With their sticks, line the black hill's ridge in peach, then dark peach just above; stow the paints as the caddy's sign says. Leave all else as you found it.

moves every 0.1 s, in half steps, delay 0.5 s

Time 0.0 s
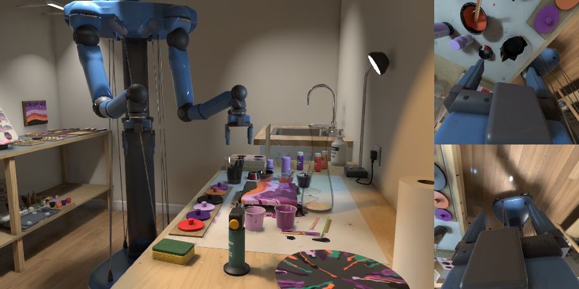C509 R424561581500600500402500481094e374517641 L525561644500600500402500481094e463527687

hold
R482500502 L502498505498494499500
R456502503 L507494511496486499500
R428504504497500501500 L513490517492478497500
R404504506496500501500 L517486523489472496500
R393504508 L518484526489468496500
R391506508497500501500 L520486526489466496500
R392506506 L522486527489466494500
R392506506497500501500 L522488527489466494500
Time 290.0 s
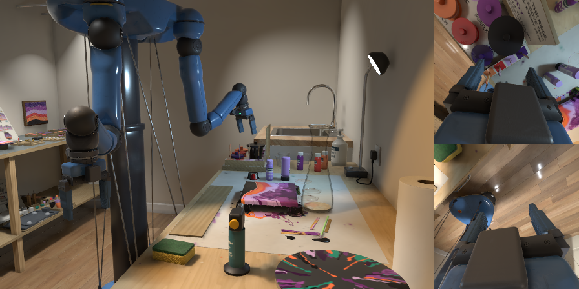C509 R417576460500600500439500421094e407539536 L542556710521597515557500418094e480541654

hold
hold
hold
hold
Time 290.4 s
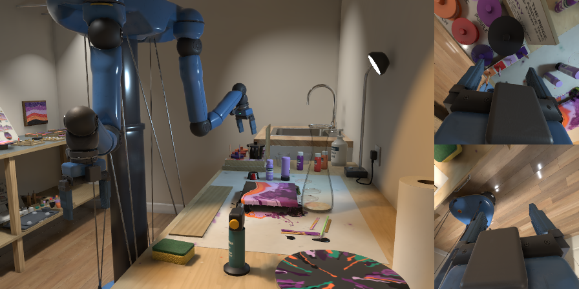C509 R417576460500600500439500421094e407539536 L542556710521597515557500418094e480541654

hold
hold
hold
hold
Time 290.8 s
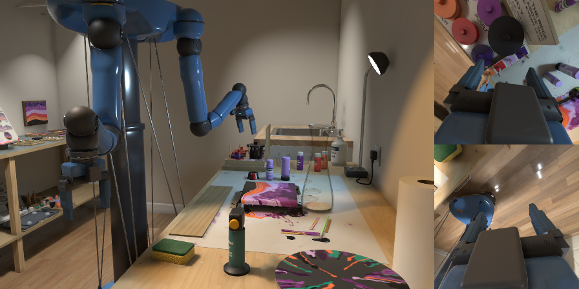C509 R417576460500600500439500421094e407539536 L542556710521597515557500418094e480541654

done
